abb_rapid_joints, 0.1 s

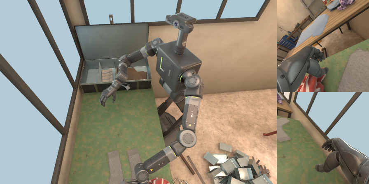R joints 51 29 -60 112 20 -71 55, 515 -35 1033, 28 16 -95, 92 24 31, 68, tips 15 5 124, 21 88 125, 4 88 125, -13 89 122, -27 88 109. L joints 53 48 -60 49 26 -71 92, 529 610 874, 2 10 -99, -16 -98 -10, 31, tips 15 -24 125, 21 -70 125, 4 -70 125, -12 -70 121, -27 -73 109. Torso joints 392. Base. Camera 581 640 1933, -27 -58 -77, -91 42 0
T_ROB_R: MoveAbsJ [50.9,29.4,-59.5,112.1,19.5,-71.1,54.7], vmax, fine, tool0;
T_ROB_R: g_MoveTo 68.0;
T_ROB_R: Set_thumb [14.8,5.2,124.2];
T_ROB_R: Set_index [21.1,88.1,125.3];
T_ROB_R: Set_middle [4.3,88.3,125.5];
T_ROB_R: Set_ring [-12.9,88.5,121.8];
T_ROB_R: Set_little [-26.6,87.9,109.1];
T_ROB_L: MoveAbsJ [53.3,47.7,-60.0,48.6,26.3,-71.0,91.6], vmax, fine, tool0;
T_ROB_L: g_MoveTo 30.8;
T_ROB_L: Set_thumb [14.6,-23.9,124.6];
T_ROB_L: Set_index [21.1,-69.6,125.4];
T_ROB_L: Set_middle [4.0,-69.8,125.4];
T_ROB_L: Set_ring [-12.1,-70.3,121.5];
T_ROB_L: Set_little [-27.3,-72.9,109.0];
Set_torso [392.0];
Set_base [0.0,0.0,0.0];

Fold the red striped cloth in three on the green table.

T_ROB_R: Set_thumb [14.9,5.8,124.2];
T_ROB_R: Set_index [21.1,88.3,125.3];
T_ROB_R: Set_middle [4.4,88.5,125.5];
T_ROB_R: Set_ring [-12.8,88.7,121.8];
T_ROB_R: Set_little [-27.0,87.7,109.0];
T_ROB_L: MoveAbsJ [53.0,47.5,-60.0,48.1,26.2,-70.5,91.8], vmax, fine, tool0;
T_ROB_L: g_MoveTo 31.0;
T_ROB_L: Set_thumb [14.7,-23.6,124.7];
T_ROB_L: Set_index [21.0,-69.8,125.9];
T_ROB_L: Set_middle [4.0,-70.0,125.5];
T_ROB_L: Set_ring [-12.1,-70.2,121.5];
T_ROB_L: Set_little [-27.3,-72.7,109.0];
Set_base [0.1,-0.2,0.0];
